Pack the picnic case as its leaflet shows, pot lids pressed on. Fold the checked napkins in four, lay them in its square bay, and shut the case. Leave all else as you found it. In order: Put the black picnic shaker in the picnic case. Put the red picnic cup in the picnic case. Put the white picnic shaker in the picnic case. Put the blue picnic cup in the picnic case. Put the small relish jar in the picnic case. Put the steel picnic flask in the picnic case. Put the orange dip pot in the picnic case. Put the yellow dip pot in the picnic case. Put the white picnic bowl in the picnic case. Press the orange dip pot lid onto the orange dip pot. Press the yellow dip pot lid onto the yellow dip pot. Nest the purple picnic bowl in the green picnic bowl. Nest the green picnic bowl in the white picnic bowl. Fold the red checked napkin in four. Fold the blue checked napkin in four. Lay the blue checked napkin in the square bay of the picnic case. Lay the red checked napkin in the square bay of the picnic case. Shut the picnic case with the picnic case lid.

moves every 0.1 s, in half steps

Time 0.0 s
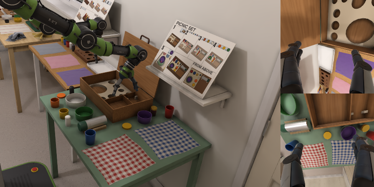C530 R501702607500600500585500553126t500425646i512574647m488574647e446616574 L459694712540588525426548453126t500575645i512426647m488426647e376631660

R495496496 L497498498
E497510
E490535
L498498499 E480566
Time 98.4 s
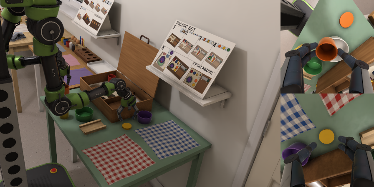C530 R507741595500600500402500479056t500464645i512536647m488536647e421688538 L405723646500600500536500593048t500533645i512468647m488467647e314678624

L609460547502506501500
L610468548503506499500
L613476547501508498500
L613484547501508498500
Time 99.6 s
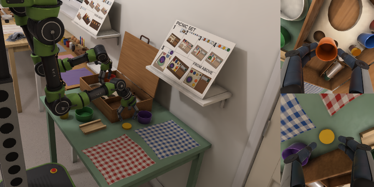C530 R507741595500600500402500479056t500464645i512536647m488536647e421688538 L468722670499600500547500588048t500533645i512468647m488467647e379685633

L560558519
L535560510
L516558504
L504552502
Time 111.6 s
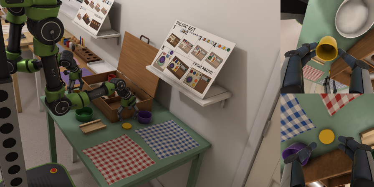C530 R507741595500600500402500479056t500464645i512536647m488536647e421688538 L426722625505599484548511587049t500533645i512467647m488467646e331685630

L581466582503456499500
L579472586503456499500
L577482585503456499500
L577486585502458501500
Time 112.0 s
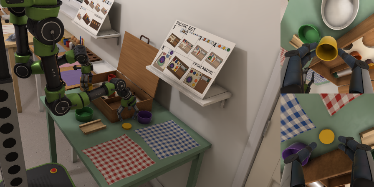C530 R507741595500600500402500479056t500464645i512536647m488536647e421688538 L443716642509599487520511597049t500533645i512467647m488468646e350688626

L577490585502458501500
L574494583502458501500
L563506573503458499500
L550518559501458498500
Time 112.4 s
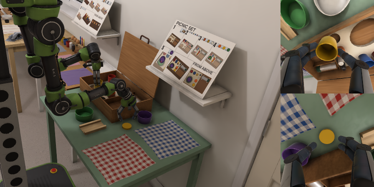C530 R507741595500600500402500479056t500464645i512536647m488536647e421688538 L455716655511599489497511599049t500533645i512467647m488468646e369687629

L533534540501460498500
L518548526501462498500
L506560514503468499500
L500564509502474501500
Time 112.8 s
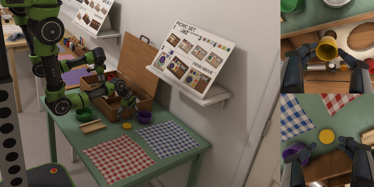C530 R507741595500600500402500479056t500464645i512536647m488536647e421688538 L460726661514599493471511595049t500533645i512467647m488468646e374686631

L496564503500484500500
L496558500500492500500
L496550498
L496538498
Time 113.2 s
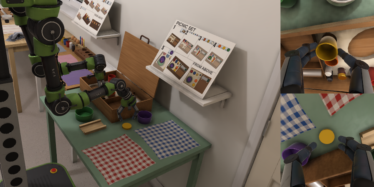C530 R507741595500600500402500479056t500464645i512536647m488536647e421688538 L460736661514599494466510593049t500533645i512467647m488468646e373686630

L496522498
L498510499
hold
hold
hold
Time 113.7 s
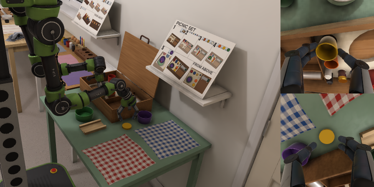C530 R507741595500600500402500479056t500464645i512536647m488536647e421688538 L459738661514599494466510594049t500533645i512467647m488468646e373686630

L498500499
L497504501
L497508501
L497512501
L498512499
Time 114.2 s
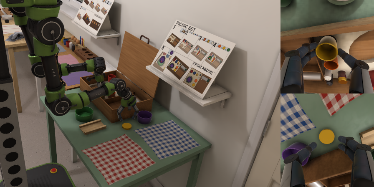C530 R507741595500600500402500479056t500464645i512536647m488536647e421688538 L459740661514599494466510594049t500533645i512467647m488468646e373686630

L498512499
L498510499
L498512499
L498512499
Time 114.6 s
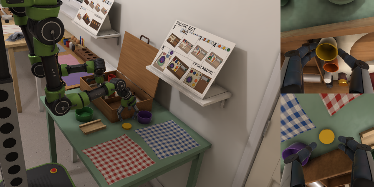C530 R507741595500600500402500479056t500464645i512536647m488536647e421688538 L459742661514599494466510594049t500533645i512467647m488468646e373686630

L498512499
L500510500
L498508499
L498506499
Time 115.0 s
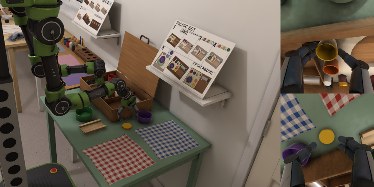C530 R507741595500600500402500479056t500464645i512536647m488536647e421688538 L459745661514599494466510594049t500533645i512467647m488468646e373686630

L498504499
hold
hold
L497500501
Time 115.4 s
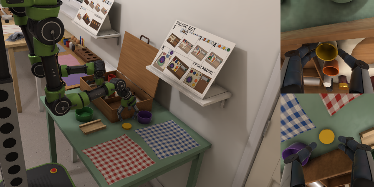C530 R507741595500600500402500479056t500464645i512536647m488536647e421688538 L459745661514599494466510594049t500533645i512467647m488468646e373686630

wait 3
Lt500494499i500505499m500504499
Lt500500499i500501500m500501500
Lt500502500i500499500m500499500
Lt500503500i500497500m500497500
Lt500503500i500496500m500496500
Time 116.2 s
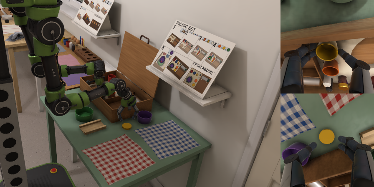C530 R507741595500600500402500479056t500464645i512536647m488536647e421688538 L459745661514599494466510594053t500536645i512466647m488466646e373686630

Lt500503500i500496500m500496500
Li500497500
Lt500502500
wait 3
L500486500t500508501i500492500m500491500
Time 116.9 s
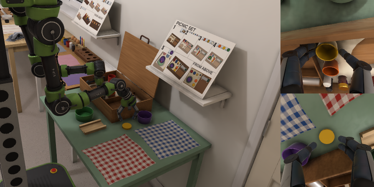C530 R507741595500600500402500479056t500464645i512536647m488536647e421688538 L459745661514599494466510594060t500539645i512462647m488462646e373686630

L500472500t500517501i500483500m500483500
L500458500t500518500i500482500m500482500
L498450499
L496440498
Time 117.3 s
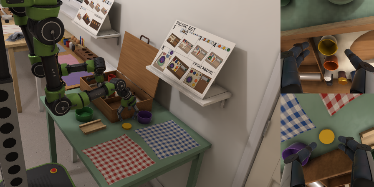C530 R507741595500600500402500479056t500464645i512536647m488536647e421688538 L459739661514599494466510594096t500557646i512444647m488444647e373686630

L490432497500504500500
L470430493503514504500
L446434487503524506500i500499500
L425446480504532509500
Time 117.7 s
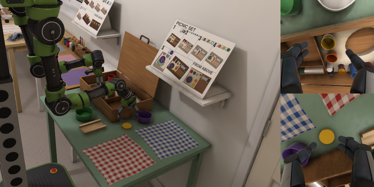C530 R507741595500600500402500479056t500464645i512536647m488536647e421688538 L455727660512599494473509596099t500559645i512443647m488443647e370687630

L413458476504536509500
L410474474506540510500
L411488475506540510500
L415502477507538508500
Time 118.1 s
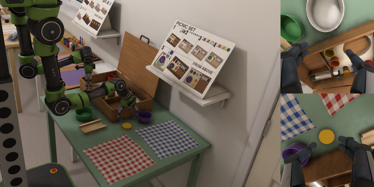C530 R507741595500600500402500479056t500464645i512536647m488536647e421688538 L439721656506600496496504600099t500559645i512442647m488443647e355688627

L421510478505536507500
L430516478506532506500
L437518478504526505500
L447524481504518502500
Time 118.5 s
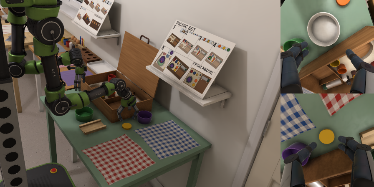C530 R507741595500600500402500479056t500464645i512536647m488536647e421688538 L427723653501600499515501599099t500559645i512442647m488443647e339686624

L458530482502512501500
L468532483
L476530485
L487518491
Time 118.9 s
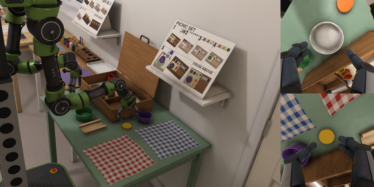C530 R507741595500600500402500479056t500464645i512536647m488536647e421688538 L419729650501600500522500598099t500559645i512442647m488443647e330684624

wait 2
L498500499
hold
Lt500501500m500499500
Lt500508499i500493499m500492499
Lt500522495i500478495m500477495
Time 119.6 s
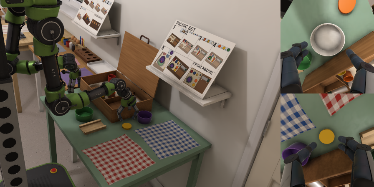C530 R507741595500600500402500479056t500464645i512536647m488536647e421688538 L419730650501600500522500598100t500559645i512442647m488442647e329684624

Lt500534487i500466488m500465487
Lt500533484i500468485m500466484
Li500477487m500477487
Lt500511492i500487491
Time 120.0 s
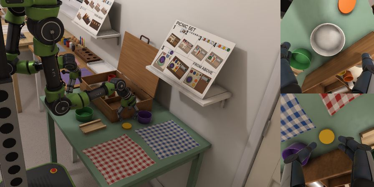C530 R507741595500600500402500479056t500464645i512536647m488536647e421688538 L419730650501600500522500598126t500598630i512404633m488402632e329684624

Lm500496497
hold
L498500499t500495503i500505503m500504502
L498504499t500487509i500513508m500513508
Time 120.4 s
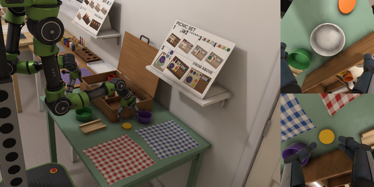C530 R507741595500600500402500479056t500464645i512536647m488536647e421688538 L419730650501600500522500598126t500600629i512400630m488399630e329684624

L498510499t500487509i500513508m500513508
L498518499t500490508i500512508m500512508
L498524499502500501500t500495504i500505504m500504502
L496528498t500498501i500501501m500502501
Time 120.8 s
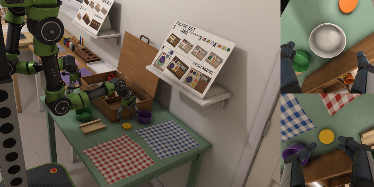C530 R507741595500600500402500479056t500464645i512536647m488536647e421688538 L419734650500600500522500598126t500586639i512414640m488413638e329684624

L498532499t500499500i500502501m500503502
L497534501500500500500
L497534501
L497534501
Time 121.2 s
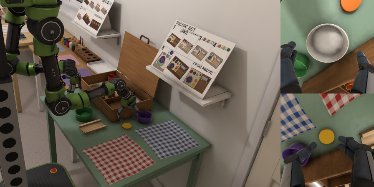C530 R507741595500600500402500479056t500464645i512536647m488536647e421688538 L418740650500600500522500598126t500585639i512416640m488416640e329684624

L498532499
L498530499
L498524499
L497518501
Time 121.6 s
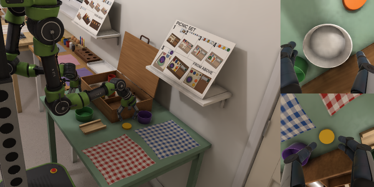C530 R507741595500600500402500479056t500464645i512536647m488536647e421688538 L418746650500600500522500598126t500585639i512416640m488416641e329684624

L497512501
hold
hold
L499500497
hold
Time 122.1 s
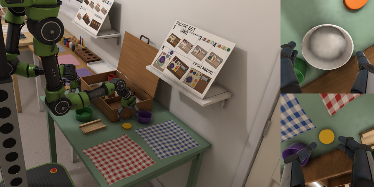C530 R507741595500600500402500479056t500464645i512536647m488536647e421688538 L418747650500600500522500598126t500585639i512416640m488416641e329684624

hold
Lt500497502i500503502m500504502
Lt500496503i500504503m500504503
Lt500496503i500504503m500504503
Lt500495503i500505503m500504503
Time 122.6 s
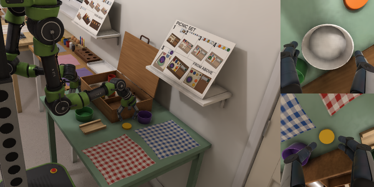C530 R507741595500600500402500479056t500464645i512536647m488536647e421688538 L418747650500600500522500598126t500581642i512420643m488420643e329684624

Lt500494503i500506503m500506503
Lt500494503i500506503m500506503
Lt500495502i500505502m500506502
Lt500496501i500504501m500505501
Lt500494501i500506501m500506501
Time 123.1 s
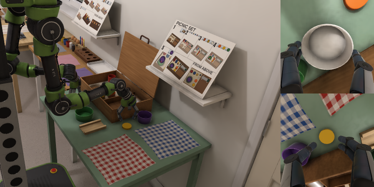C530 R507741595500600500402500479056t500464645i512536647m488536647e421688538 L418747650500600500522500598126t500573645i512428647m488428646e329684624

Lt500499500i500506500m500501500
Lt500499500i500501500m500501500
Lt500493503i500503502m500505502
Lt500487504i500507503m500509503
Lt500483505i500512504m500513504
Lt500485504
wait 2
L498490499
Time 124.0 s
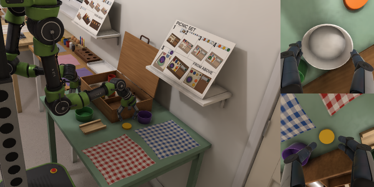C530 R507741595500600500402500479056t500464645i512536647m488536647e421688538 L418747650500600500522500598125t500572646i512430647m488429647e329684624

L498480499
L498468499
L498462499
L498452499
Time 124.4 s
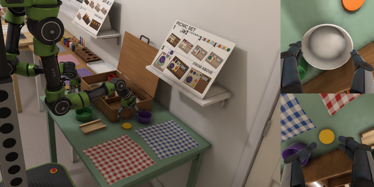C530 R507741595500600500402500479056t500464645i512536647m488536647e421688538 L418742650500600500522500598125t500571646i512430647m488429647e328684624

L498444499
L499432502
L504422509
L513416523
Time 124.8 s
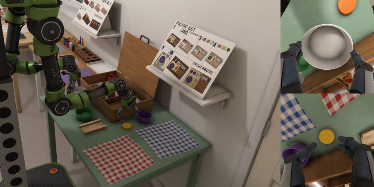C530 R507741595500600500402500479056t500464645i512536647m488536647e421688538 L418731650500600500522500598125t500571646i512430647m488429647e329684624

L523416537
L534428555
L545442568
L551462578501500503500
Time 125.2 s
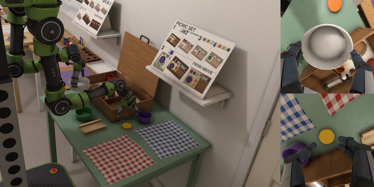C530 R507741595500600500402500479056t500464645i512536647m488536647e421688538 L424718659500600500522500598125t500571646i512430647m488429647e340687623

L554478581
L555490584
L557494585
L557496585
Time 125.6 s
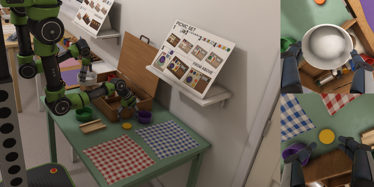C530 R507741595500600500402500479056t500464645i512536647m488536647e421688538 L434715672499600500522501598125t500571646i512430647m488429647e356688627

L557500583
L554512581
L548528576
L534550559
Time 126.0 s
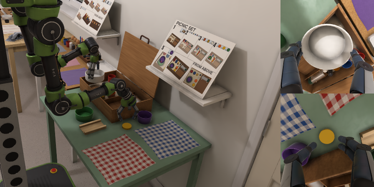C530 R507741595500600500402500479056t500464645i512536647m488536647e421688538 L446717689498600499522501598125t500571646i512430647m488429647e369687634

L519566540
L507570522503500499500
L501566510
L499556502
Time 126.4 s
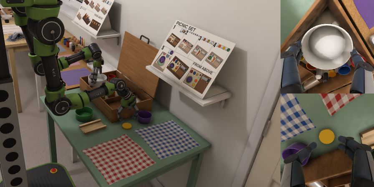C530 R507741595500600500402500479056t500464645i512536647m488536647e421688538 L448728695498600500522500598125t500571646i512430647m488429647e371686635

L498546499
L498536499
L498528499
L498518499
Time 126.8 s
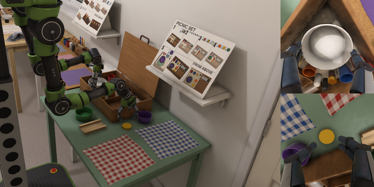C530 R507741595500600500402500479056t500464645i512536647m488536647e421688538 L448737695498600501522500598125t500571646i512430647m488429647e370687635

hold
hold
hold
hold
L499502497
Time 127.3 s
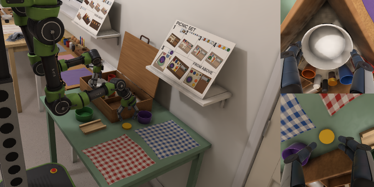C530 R507741595500600500402500479056t500464645i512536647m488536647e421688538 L448738695499600501522500598125t500571646i512430647m488429647e370687635

L499506497
L499510497
L498512499
L498512499
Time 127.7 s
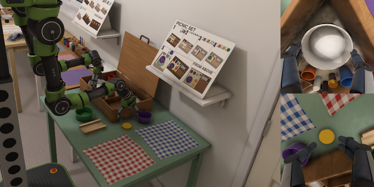C530 R507741595500600500402500479056t500464645i512536647m488536647e421688538 L449740695499600501522500598125t500571646i512430647m488429647e370687635

L498510499
L498510499
L498510499
L498510499
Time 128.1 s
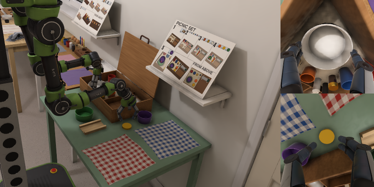C530 R507741595500600500402500479056t500464645i512536647m488536647e421688538 L448743695499600501522500598125t500571646i512430647m488429647e370687635

L500510500
L500510500
L498508499
L498504499
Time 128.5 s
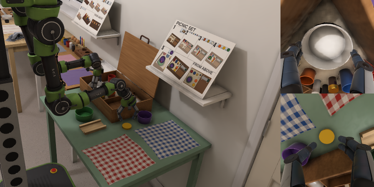C530 R507741595500600500402500479056t500464645i512536647m488536647e421688538 L449745695499600501522500598125t500571646i512430647m488429647e370687635

L498502499
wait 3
L498500499t500493502i500506502m500507502
Lt500501500i500500501m500500501
Lt500501500i500499500m500498500
Lt500502500i500498500m500498500
Lt500503500i500497499m500497499
Lt500506497i500494497m500495497
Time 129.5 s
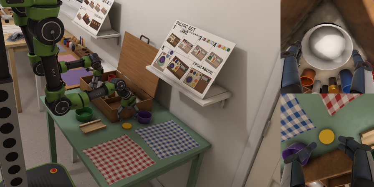C530 R507741595500600500402500479056t500464645i512536647m488536647e421688538 L448745695499600501522500598126t500575645i512426647m488426646e370687635

hold
Lt500503498
hold
Lm500499500
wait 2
L498484499
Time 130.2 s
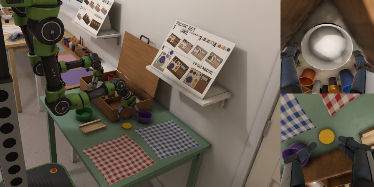C530 R507741595500600500402500479056t500464645i512536647m488536647e421688538 L448745695499600501522500598126t500580643i512422644m488421644e370687635

L498472499
L499462497
L499462497
L499462497
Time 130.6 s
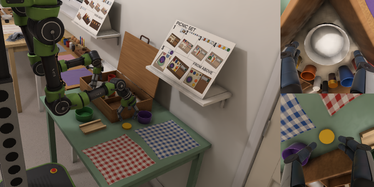C530 R507741595500600500402500479056t500464645i512536647m488536647e421688538 L449740695499600501522499598126t500580643i512422644m488421644e370687635

L500464500
L498476499
hold
L498496499
